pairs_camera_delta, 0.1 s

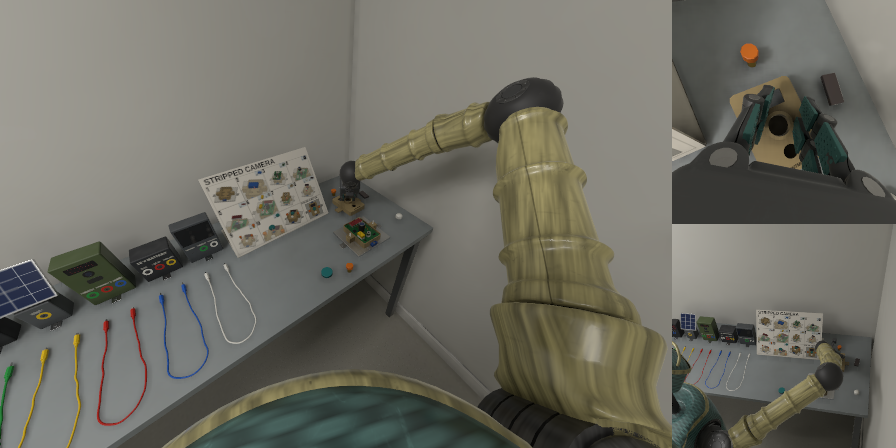R 56 -134 1032, 0 21 98, 100 0 0, 36. Base. Head -14 42. Camera 652, 0 -74 -67

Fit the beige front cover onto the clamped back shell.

position x=+1 y=-25 z=-27 grip=-10 | base forward=+0 left=+0 turn_left=+0.0
